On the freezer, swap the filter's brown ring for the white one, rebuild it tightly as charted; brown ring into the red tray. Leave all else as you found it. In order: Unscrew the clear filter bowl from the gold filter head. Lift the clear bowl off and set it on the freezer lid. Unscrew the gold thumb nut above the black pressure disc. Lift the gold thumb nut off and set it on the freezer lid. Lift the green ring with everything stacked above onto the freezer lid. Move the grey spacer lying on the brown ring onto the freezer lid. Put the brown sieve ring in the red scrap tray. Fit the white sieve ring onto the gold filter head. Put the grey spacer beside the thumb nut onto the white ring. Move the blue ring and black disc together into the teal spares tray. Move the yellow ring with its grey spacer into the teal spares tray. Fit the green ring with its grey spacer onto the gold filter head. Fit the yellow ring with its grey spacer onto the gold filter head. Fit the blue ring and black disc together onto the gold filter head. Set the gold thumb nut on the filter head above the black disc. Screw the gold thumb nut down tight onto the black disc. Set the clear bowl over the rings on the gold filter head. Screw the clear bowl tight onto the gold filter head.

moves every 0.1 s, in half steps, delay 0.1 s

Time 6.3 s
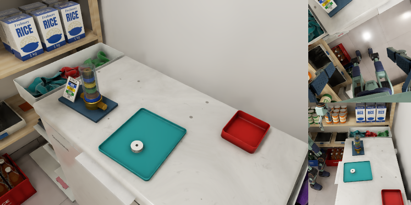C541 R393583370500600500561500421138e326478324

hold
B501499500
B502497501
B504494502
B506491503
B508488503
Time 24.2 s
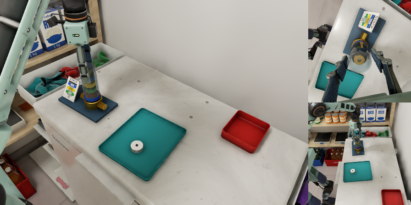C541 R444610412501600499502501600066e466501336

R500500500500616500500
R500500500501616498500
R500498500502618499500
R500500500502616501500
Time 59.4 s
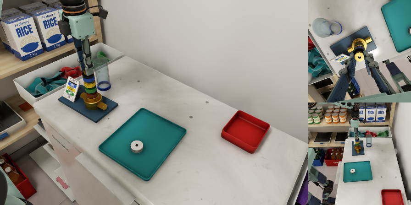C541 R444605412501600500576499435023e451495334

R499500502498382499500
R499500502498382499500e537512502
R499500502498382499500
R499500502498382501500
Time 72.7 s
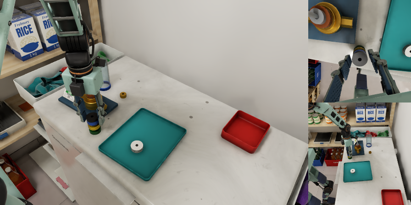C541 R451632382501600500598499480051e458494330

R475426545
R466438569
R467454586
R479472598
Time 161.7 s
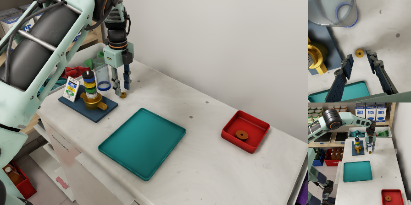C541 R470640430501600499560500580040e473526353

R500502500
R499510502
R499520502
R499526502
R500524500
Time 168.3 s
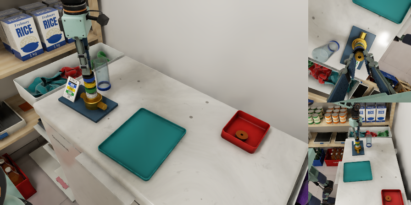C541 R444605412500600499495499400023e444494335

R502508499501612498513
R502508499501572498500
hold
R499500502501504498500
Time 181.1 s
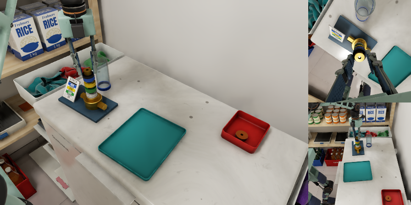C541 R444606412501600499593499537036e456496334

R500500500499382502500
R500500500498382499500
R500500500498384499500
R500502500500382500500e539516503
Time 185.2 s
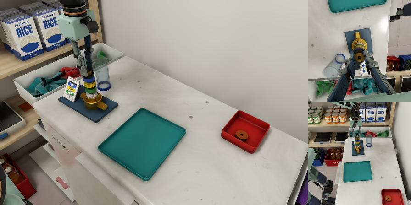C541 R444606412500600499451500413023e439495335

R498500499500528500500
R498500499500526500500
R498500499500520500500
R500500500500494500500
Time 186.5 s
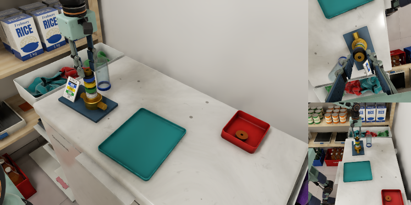C541 R444606412501600499437500422037e438495335

hold
R500494500
R500478500
R500464508500486500533
R503460528500450500500
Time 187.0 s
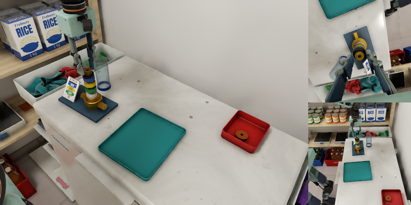C541 R444603413501600500438500421037e438494334

R505466547498420499500
R505478564498408499500
R505494570500410500500
R504504574499408502500
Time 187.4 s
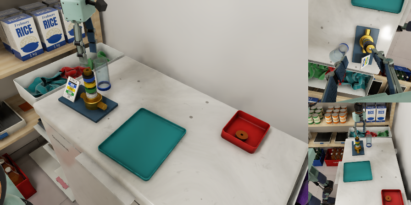C541 R445596424501600499492499400070e441498339

R505512570499408502500
R505522570500406500500
R505532564500408500500
R504544553502410501500
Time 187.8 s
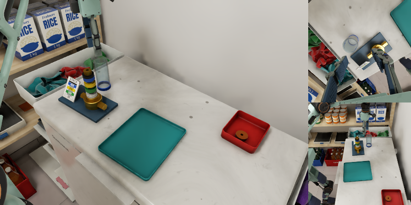C541 R446600439501600498558498418070e446512352

R504546538502422501500
R500540521502450501500
R500528506502480501500
R500512500500494500500
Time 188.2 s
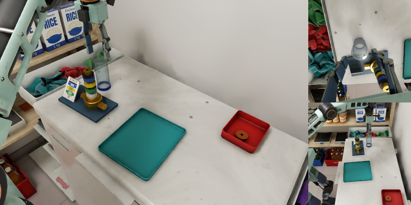C541 R447609446501600499588499453070e448524359

hold
hold
hold
R501510502502502501500
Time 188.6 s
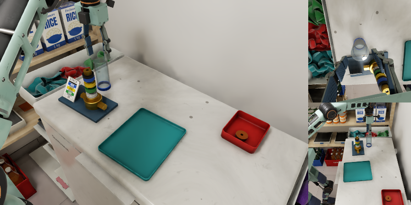C541 R447610446501600499589499454070e448525360

R503526505
R503546503
R501558502
R500552500
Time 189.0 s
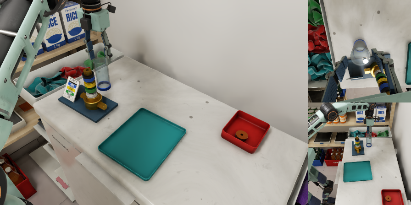C541 R447617446501600499589499454070e449526360

R499536502
R500516500
hold
hold
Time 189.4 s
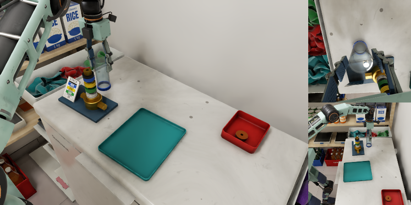C541 R447624446501600499589499454070e449529362

R500500500500500500470
hold
hold
hold
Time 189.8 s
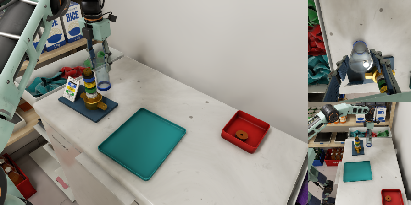C541 R447623446501600499589499454056e449529362

hold
hold
hold
hold
R500486500
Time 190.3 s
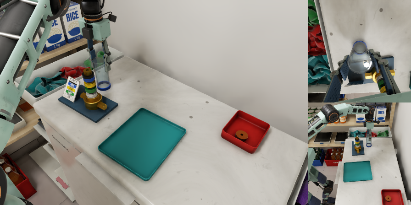C541 R447623446501600499589499454055e449529362

R500468500500494500500
R500444500500460500500
R501430496500422500500
R500420492500402500500
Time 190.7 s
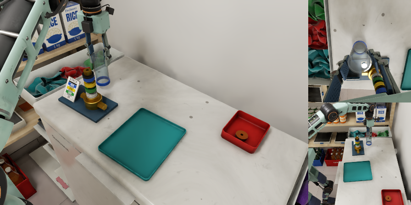C541 R447615446501600500596499473055e449527361

R499420489498400499500
R498422485498400499500
R497422481498398499500
R497426472498398499500
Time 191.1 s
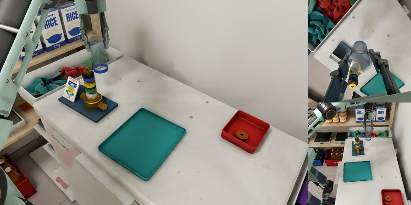C541 R447598444501600500589499546055e452520357

R498428470498398499500
R496430462498398499500e524460465
R496434455498398501500e528458458
R496442447498398501500
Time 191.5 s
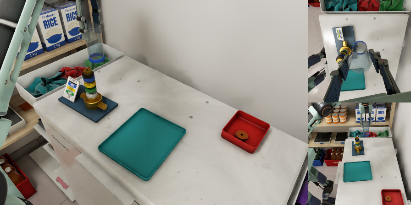C541 R446583436501600500533499594055e455511350

R494450440498398501500
R492462431498400499500
R493476428498400499500
R493500429498398499500
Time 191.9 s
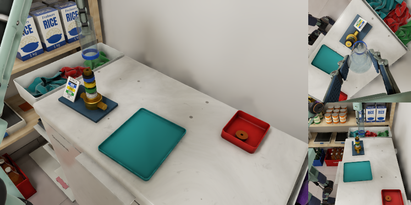C541 R445573423501600500459500591055e460500338

R494522438498406501500
R496534463498440501500
R499532489498474501500
R500520500498492499500
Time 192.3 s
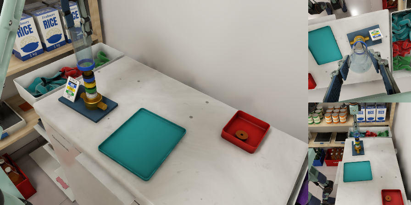C541 R444577412501600500417500556055e465494327

hold
hold
hold
R499512502
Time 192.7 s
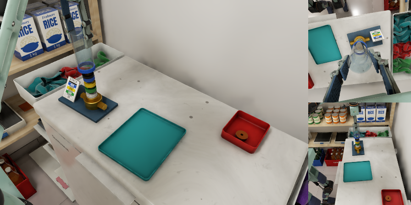C541 R444579412501600500416501554055e465495328

R500526500
R500544500
R502556501
R499562502
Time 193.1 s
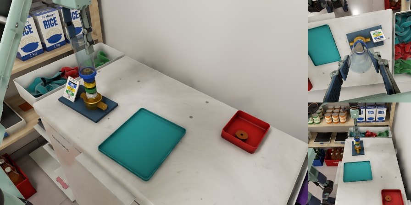C541 R444586412501600500416501554055e466496329

R499562502
R500564500
R500560500
R500546500
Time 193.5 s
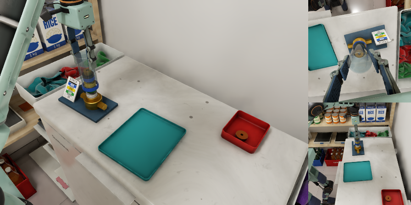C541 R444600412501600500416501554055e468499333

R500532500
R500516500
hold
hold
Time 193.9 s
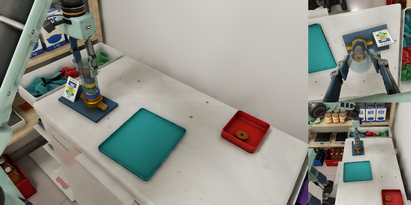C541 R444606412501600500416501554055e469502335

hold
R500500500
R501506498
R501510498
R501510498
R501510498
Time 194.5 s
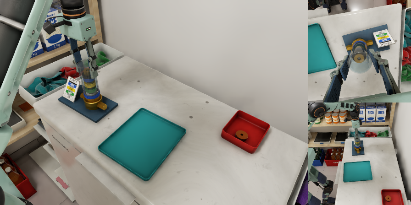C541 R444607412501600500416501554055e469502335

R500510500
R500508500
hold
hold
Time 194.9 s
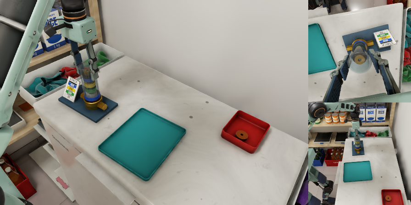C541 R444609412501600500416501554055e469502336

R499506502500550500500
R499506502500598500500
R499506502502616501500
R500506500502618501500
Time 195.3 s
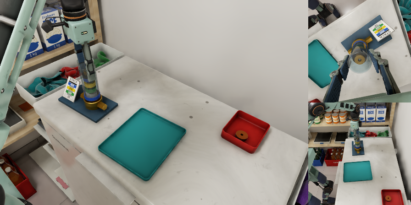C541 R444609412501600499449501586055e466501336

R500506500502618501500
R500506500502620499500
R500506500502620499500
R501506498502618499500
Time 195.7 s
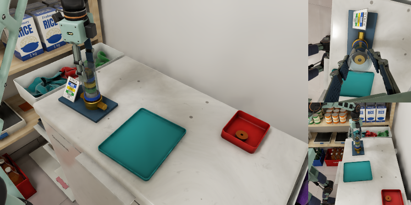C541 R444609412500600499533501594055e459499336

R501506498502620499500
R501506498503620497500
R501506498503620497500
R499506498501620496500
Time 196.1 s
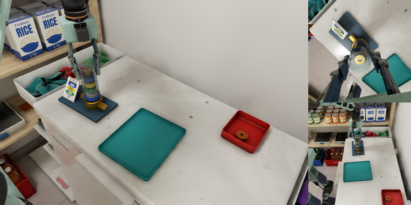C541 R444609413500600499594501535055e453497336

R499506498501620496500
R499506498501620498500
R499506498501618498500
R498506499499618498500
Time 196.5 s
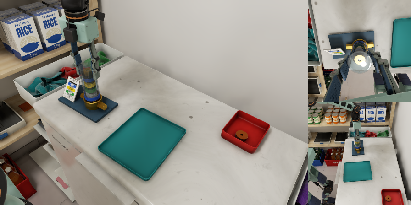C541 R445609413500600500587500450055e446496336

R496506499499620498500
R496506499499620498500
R496506499498618499500
R498506501498620499500
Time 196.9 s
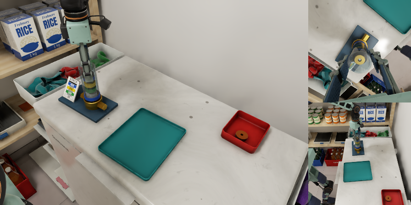C541 R445609412500600500516500401055e440495336

R498506501500618500500
R498506501500612500511
R498506501500572500500
hold
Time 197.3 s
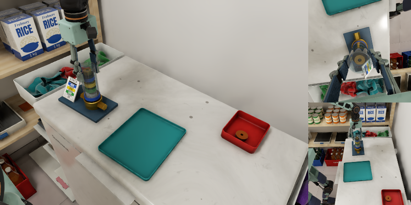C541 R445610412501600500440500420061e433496337

R500500500500504500500
R500500500500492500500
R500500500500452500500
R500498500500408500500
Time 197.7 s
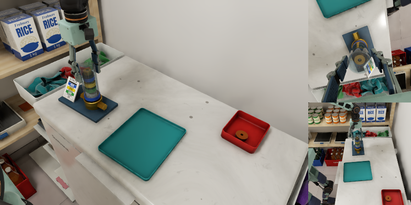C541 R445610413501600500441500419066e432496337

R500498500498386499500
R500500500498382499500
R500500500499382502500
R500500500499382502500
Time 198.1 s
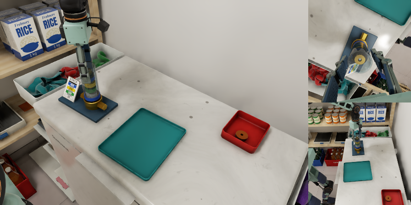C541 R444610412501600499520499402066e438496337

R500500500500382500500
R500500500498384499500
R500498500498384499500
R500500500498382501500
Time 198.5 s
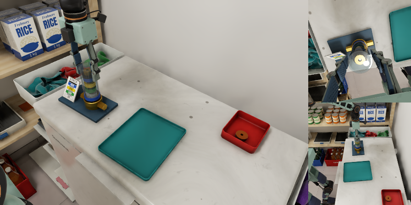C541 R444610412501600499588499453066e444496336

R500500500499382502500
R502500501500382500500
R500500500500384500500
R500500500498384499500
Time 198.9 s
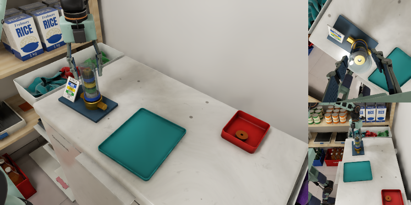C541 R444610412501600500592499539066e451496336

R500500500498382499500
R500500500498384499500e539510501
R500500500498382501500
R502500501498384501500
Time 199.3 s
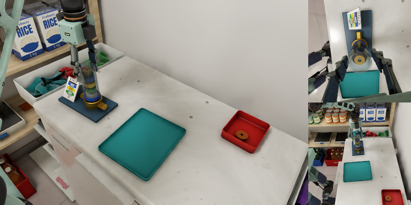C541 R444609412501600499529500596066e458498336

R500500500499384502500
R500500500500384500500
R500500500500384500500
R500500500498390499460
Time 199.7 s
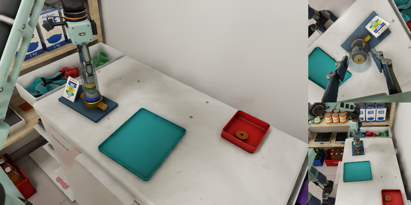C541 R444609412501600500446501584066e466501336

R500500500498430499460
R500500500500476500460
R500500500500498500460
R500500500499500502490
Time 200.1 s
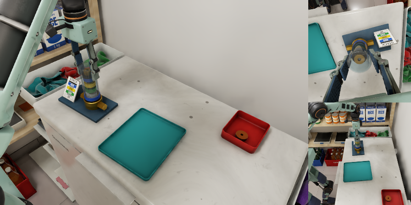C541 R444609412501600499416501554055e470503336

R500500500499500502490
R498500499500508500490
R498500499502550501500
R498500499502594501500
